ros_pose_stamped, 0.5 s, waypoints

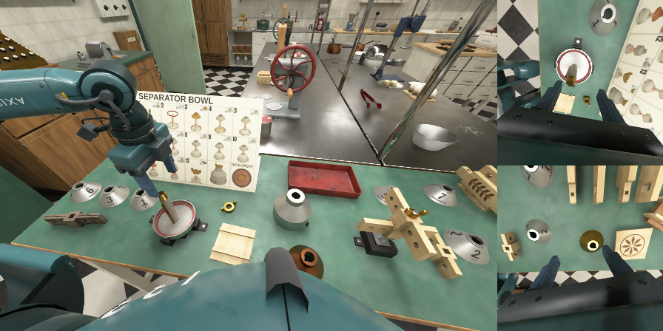R 374 -687 1056, -1 0 -100, 20 -98 0, 80. L 342 251 1055, 0 -1 -100, 100 -6 0, 65. Base. Camera 110 13 1356, 71 11 -69, 15 -99 0
right_pose: {position: {x: 0.3738, y: -0.6870, z: 1.0561}, orientation: {x: -0.995, y: -0.101, z: 0.003, w: 0.002}}
right_gripper: {position: 0.0800}
left_pose: {position: {x: 0.3423, y: 0.2513, z: 1.0549}, orientation: {x: 0.729, y: 0.684, z: -0.003, w: 0.006}}
left_gripper: {position: 0.0654}
base: {forward: 0.0000, left: 0.0000, turn_left: 0.000}

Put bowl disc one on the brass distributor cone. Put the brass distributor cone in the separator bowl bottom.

right_pose: {position: {x: 0.3595, y: -0.7044, z: 1.0371}, orientation: {x: -0.995, y: -0.101, z: 0.003, w: 0.002}}
left_pose: {position: {x: 0.3509, y: 0.2784, z: 1.0505}, orientation: {x: 0.729, y: 0.684, z: -0.003, w: 0.006}}
left_gripper: {position: 0.0804}
